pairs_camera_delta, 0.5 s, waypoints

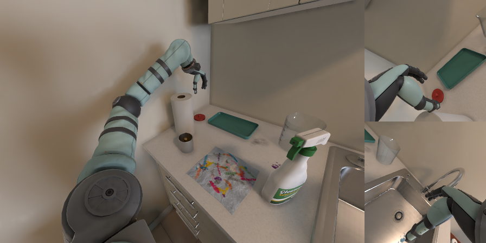R 515 138 73, 10 83 55, 74 -43 52, 81, tips 13 -10 103, 18 89 104, 3 90 105. L 87 -160 599, 12 83 55, -67 47 -57, 55, tips 12 -6 104, 18 -73 105, 4 -73 105. Base. Head 48 28. Camera 1373, -11 -83 -55

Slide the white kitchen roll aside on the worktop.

R: position x=-1 y=-1 z=+0 | L: position x=-66 y=-12 z=+18 rotation rx=+0.4 ry=+4.2 rz=+3.1 grip=-1 thumb thumb_x=+0 thumb_y=-1 thumb_z=+0 index index_x=+0 index_y=+0 index_z=+0 middle middle_x=+0 middle_y=+0 middle_z=+0 | base forward=+0 left=+0 turn_left=+0.0 | head pan=-0.1 tilt=+0.0
